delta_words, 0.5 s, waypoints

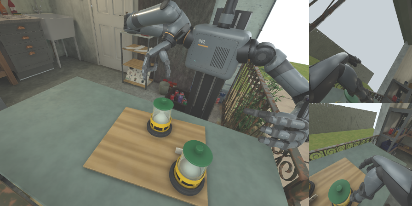R 30 245 512, 14 89 -43, -99 9 -13, 52, tips 16 -1 124, 28 93 125, 6 44 74, -13 40 66. L 282 214 260, -95 1 31, 29 39 87, 96, tips 17 13 122, 29 -106 124, 6 -107 125, -18 -107 121. Camera 1286, 6 60 80, 100 -9 0

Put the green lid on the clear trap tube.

R left 13 up 9 away 18 tipleft 1 close 1t500500500i500500500m500500500r500500499 L right 0
